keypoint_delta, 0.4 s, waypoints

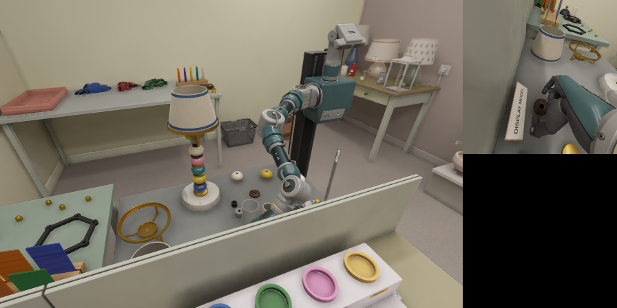R 84 613 424, 2 92 -39, -100 0 -4, 34, tips 15 13 110, 15 81 111, 6 44 74, -10 41 66, -22 39 60. Base. Camera 659, -1 52 86, 100 1 0

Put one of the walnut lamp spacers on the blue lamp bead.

R488543509496499497496499500t500501498i500499498m500500500r500500500l500500500 B500500500
